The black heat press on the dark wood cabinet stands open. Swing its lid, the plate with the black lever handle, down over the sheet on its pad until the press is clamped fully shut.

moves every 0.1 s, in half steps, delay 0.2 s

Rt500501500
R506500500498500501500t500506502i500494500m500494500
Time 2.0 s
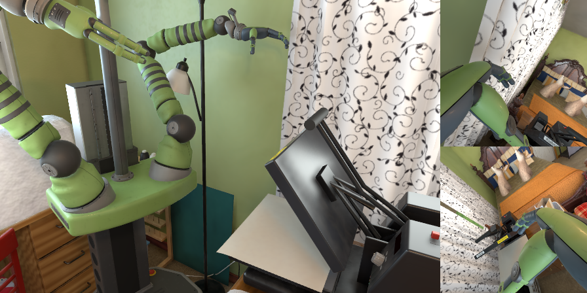C521 R450509426565544561557525422118t515472641i523610644m506610644e326514463 L545520559532549419405519474118t515527641i523390644m506390644e414529615

R513500502496502501500t500511502i500488500m500488500
R528500508490504503500t500511504i500488500m500488500
R545502516484508506500t500512501i500488500m500488500
R569504525477510509500t500510500i500488500m500488500
R594506533468512512500t500505498i500488500m500488500
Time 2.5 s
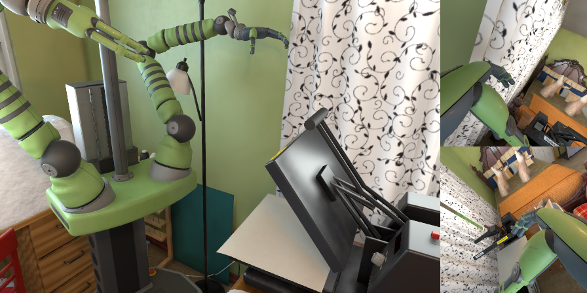C521 R453510426566547559555523420100t515483644i523598644m506598644e328513464 L545520558532549419405519474118t515527641i523390644m506390644e414529615

R612508539463512515500t500504499i500495500m500495500
R627508544459510517500t500506501i500496500m500495500
R634510546459508519500t500508499
R637510547457506521500t500500501i500497500m500498500
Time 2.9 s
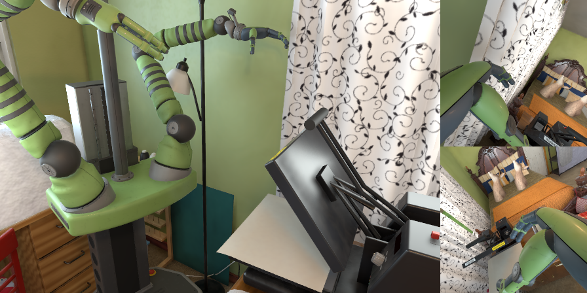C521 R467511431565561546549513414082t515489646i523586644m506587644e338509463 L545520559532549419405519474118t515527641i523390644m506390644e414529615

R638514545458504522500t500509503i499489499m500494499
R638514543460500521500t500498498i500499500m500499500
R640516544461496522500t500501498
R638518543463492521500t500505500i500496499m500498499
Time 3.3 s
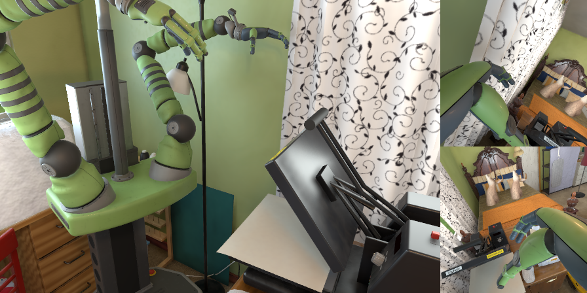C521 R489514437557577527546498411067t515498647i523578643m506581643e358505458 L545520559532549419405519474118t515527641i523390644m506390644e414529615

R638522543463490521500t500496498i500502500m500501500
R637524541463486521500t500499499
R636526542464482520500t500499499m500503501
R636530542464478520500
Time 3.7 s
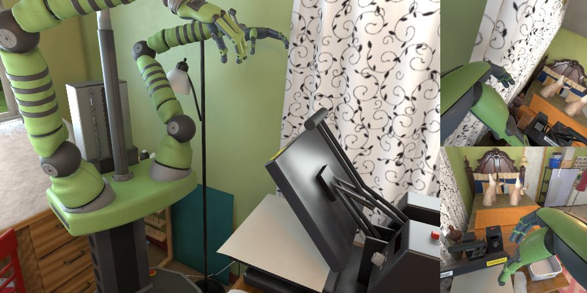C521 R514519444545589510552484416072t515495644i523581644m506582643e384505455 L545520559532549419405519474118t515527641i523390644m506390644e414529615

R635534538465476517500 L499498498
R633538536466472516500 L499498498
R627544532468470514500
R617548529469468513500
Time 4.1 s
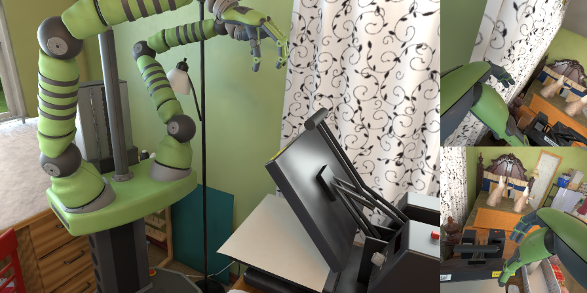C521 R533523449535594498563476426071t515498644i523583644m506584644e409511459 L545520559532549419405519474118t515527641i523390644m506390644e414529615

R599552521472470510500
R577550513477472507500
R551544504483478504500
R528532499488484502500
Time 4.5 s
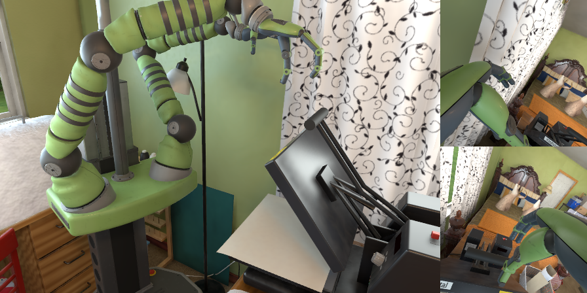C521 R552531453528595488576470443070t515498645i523583644m506584644e427519463 L545520559532549419405518474118t515527641i523390644m506390644e414529615

R512520498493492501500
hold
hold
hold
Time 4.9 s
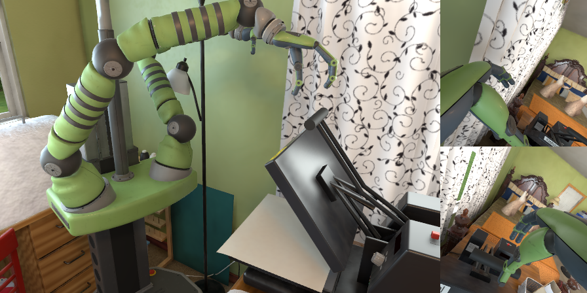C521 R558537453528595484581468452070t515498645i523583644m506584644e429521462 L545520558532549419405519474118t515527641i523390644m506390644e414529615

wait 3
R496498498
R493498498
hold
hold
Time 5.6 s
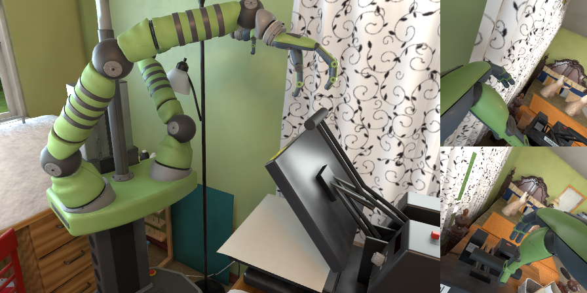C521 R558537453528595483581468452070t515498645i523583644m506584644e429521462 L545520559532549419405518474118t515527641i523390644m506390644e414529615

R496498498
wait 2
R499504498t500505501i500495500m500495500
R502514496
R508532494t500505501i500495500m500495500
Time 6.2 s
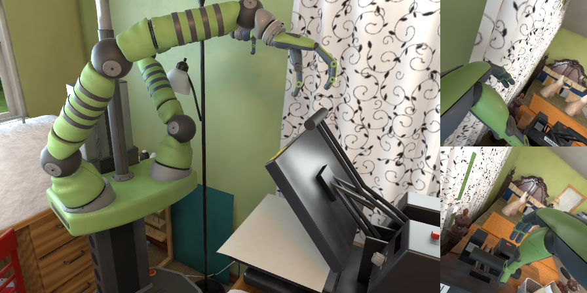C521 R557537453528595483581468452069t515499645i523582644m506583644e429521462 L545520559532549419405518474118t515527641i523390644m506390644e414529615

R512550490500498500500t500505501i500495500m500495500
R517566489i500495500m500495500
R518576487t500504500i500495500m500495500
R518574487t500504500i500495500m500495500
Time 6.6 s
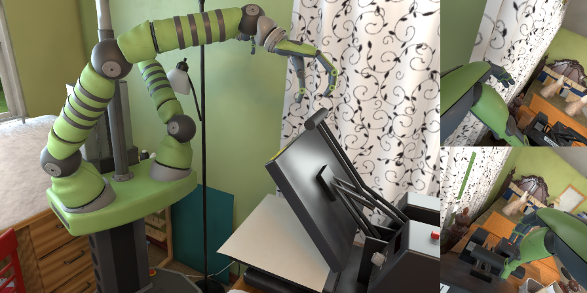C521 R559544452528595484582468452055t515505646i523575644m506575644e429521461 L545520559532549419405518474118t515527641i523390644m506390644e414529615

R517564486t499504500i500495500m500495500
R512548490t499505500i500495500m500495500
R508532494t500505500i500495500m500495500
R502516496t500505500i500495500m500495500
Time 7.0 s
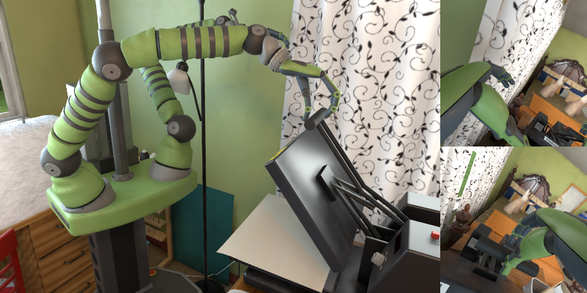C521 R563555450528595484582468453043t515510646i523569644m506569644e431523459 L545520559532549419405518474118t515527641i523390644m506390644e414529615

Rt501500500i500495500m500495500
Rt500499500i500495500m500495500
Ri500495500m500495500
Ri500495500m500495500
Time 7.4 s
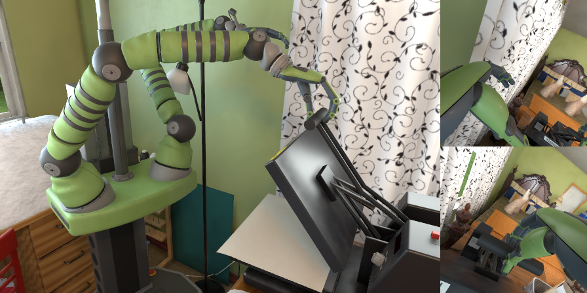C521 R563557450528595484582467453036t515512646i523562644m506563644e431523459 L545520559532549419405519474118t515527641i523390644m506390644e414529615

Rt500501500i500495500m500495500
Rt500501500i500495500m500495500
Ri500499499m500499499
Rt501515502i499492497m500496498
Rt501530501i498485493m500492496
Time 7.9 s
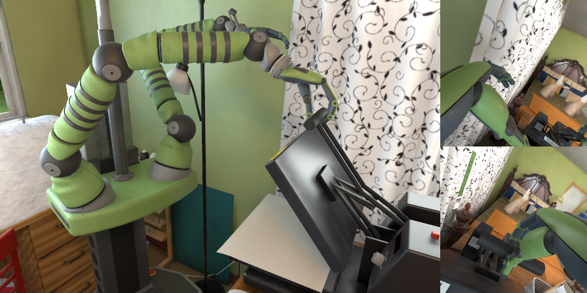C521 R563557450528595484582467453032t515511646i523557644m506557644e431523459 L545520559532549419405518474118t515527641i523390644m506390644e414529615

Rt502541499i497479490m500489494
Rt502537498m500489494
R496502498i496479490m499488494
R490506503499500498500i495478490
R475516511496500495500
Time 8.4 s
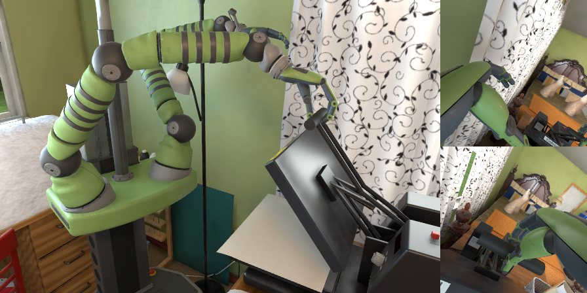C521 R563558450528594483582467453025t515517648i524557644m507557644e430523459 L545520559532549419405519474118t515527641i523390644m506390644e414529615

R456530522496500493500
R435548534492500488500t503527498i497475487m500485492
R415568546491500484500
R405586552490500482500
